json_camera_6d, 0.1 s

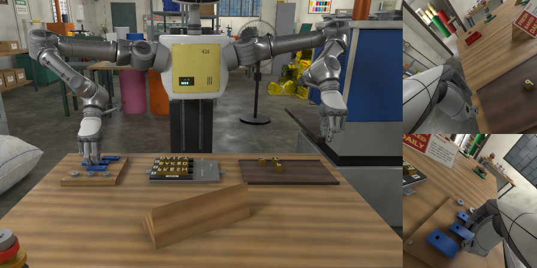R -364 90 1047, -1 95 31, 1 31 -95, 26, tips 15 29 134, 25 72 135, 7 70 134, -11 44 71. L 416 5 1010, -1 94 34, -6 -34 94, 14, tips 15 -29 134, 16 -73 136, 7 -47 80, -11 -43 71. Base. Camera 478, 0 -94 -34
{"right": {"position": [-0.364, 0.090, 1.047], "rotation": [1.000, 0.006, 0.009, 0.007, 0.314, -0.949], "gripper": 0.026, "thumb": [0.015, 0.029, 0.134], "index": [0.025, 0.072, 0.135], "middle": [0.007, 0.070, 0.134], "ring": [-0.011, 0.044, 0.071]}, "left": {"position": [0.416, 0.005, 1.010], "rotation": [-0.998, 0.013, -0.060, -0.060, -0.336, 0.940], "gripper": 0.014, "thumb": [0.015, -0.029, 0.134], "index": [0.016, -0.073, 0.136], "middle": [0.007, -0.047, 0.080], "ring": [-0.011, -0.043, 0.071]}, "base": [0.000, 0.000, 0.000]}

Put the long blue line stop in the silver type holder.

{"right": {"position": [-0.364, 0.093, 1.048], "rotation": [1.000, 0.005, 0.009, 0.007, 0.318, -0.948], "gripper": 0.021, "thumb": [0.016, 0.033, 0.134], "index": [0.025, 0.067, 0.135], "middle": [0.007, 0.068, 0.135], "ring": [-0.011, 0.044, 0.072]}, "left": {"position": [0.416, 0.004, 1.009], "rotation": [-0.998, 0.013, -0.059, -0.060, -0.336, 0.940], "gripper": 0.014, "thumb": [0.015, -0.029, 0.134], "index": [0.016, -0.072, 0.136], "middle": [0.007, -0.047, 0.080], "ring": [-0.011, -0.043, 0.072]}, "base": [0.000, 0.000, 0.000]}
